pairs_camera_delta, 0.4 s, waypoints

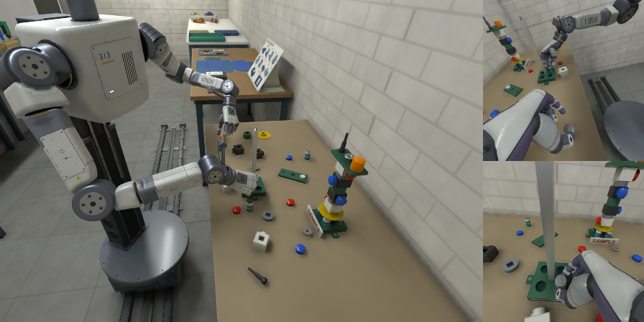R 22 92 938, 5 37 93, 99 8 -9, 8, tips 15 31 124, 16 64 125, 7 45 63, -10 43 56, -22 42 51. L -96 -119 1158, -37 83 42, -39 -55 74, 24, tips 15 -20 124, 15 -74 126, 6 -43 75, -10 -41 66, -21 -39 59. Base. Camera 669, 3 -81 -59

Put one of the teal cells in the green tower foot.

R: position x=+0 y=+0 z=+0 grip=-8 thumb thumb_x=+2 thumb_y=+20 thumb_z=-6 index index_x=+3 index_y=-20 index_z=-7 middle middle_x=+0 middle_y=+0 middle_z=+0 ring ring_x=+0 ring_y=+0 ring_z=+0 little little_x=+1 little_y=-2 little_z=+1 | L: position x=+0 y=+3 z=+2 rotation rx=+0.1 ry=+0.0 rz=-0.1 thumb thumb_x=+0 thumb_y=+0 thumb_z=+0 index index_x=+0 index_y=+0 index_z=-1 middle middle_x=+0 middle_y=+0 middle_z=-1 ring ring_x=+0 ring_y=+0 ring_z=-1 little little_x=+0 little_y=+0 little_z=+0 | base forward=+0 left=+0 turn_left=+0.0
